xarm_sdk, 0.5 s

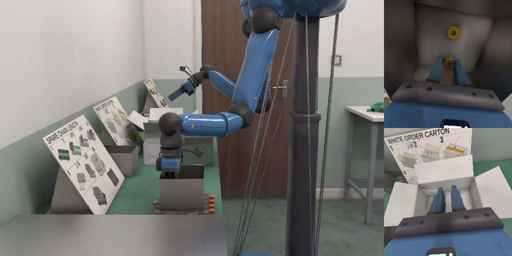R 486 -286 266, 82 9 -57, 11 -99 0, 19. L 412 540 60, 0 0 -100, 3 100 0, 29. Base. Camera 292 1748 512, 4 -98 -19, -100 -4 -1
right.set_servo_cartesian([485.8, -286.3, 266.0, 179.6, -55.3, 6.8])
right.set_gripper_position(173)
left.set_servo_cartesian([412.3, 540.3, 60.2, 180.0, -0.1, 178.3])
left.set_gripper_position(265)
base.move(0.0, 0.0, 0.0)

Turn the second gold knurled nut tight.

right.set_servo_cartesian([484.9, -287.0, 266.3, 179.5, -55.3, 7.0])
left.set_servo_cartesian([411.0, 539.6, 60.4, 179.9, 0.0, 239.3])
base.move(-0.4, -0.2, 0.0)
